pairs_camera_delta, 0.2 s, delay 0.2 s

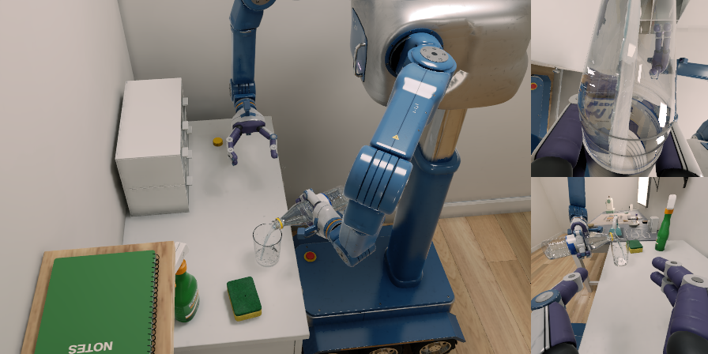R -31 -57 1429, 16 84 -52, -99 11 -11, 90, tips 0 -54 146, 12 53 146, -12 53 147. L 97 62 1376, -43 -39 81, -15 -86 -49, 0, tips 0 6 142, 12 2 142, -12 2 142. Camera 1124, 0 -70 -71

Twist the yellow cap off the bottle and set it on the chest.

R: position x=+0 y=+0 z=+0 grip=+1 thumb thumb_x=+0 thumb_y=-1 thumb_z=-1 index index_x=+0 index_y=+1 index_z=+0 middle middle_x=+0 middle_y=+1 middle_z=+0 | L: position x=+0 y=-1 z=+0 rotation rx=-0.2 ry=+0.2 rz=-0.1 thumb thumb_x=+0 thumb_y=-27 thumb_z=-18 index index_x=+0 index_y=+17 index_z=-10 middle middle_x=+0 middle_y=+19 middle_z=-11
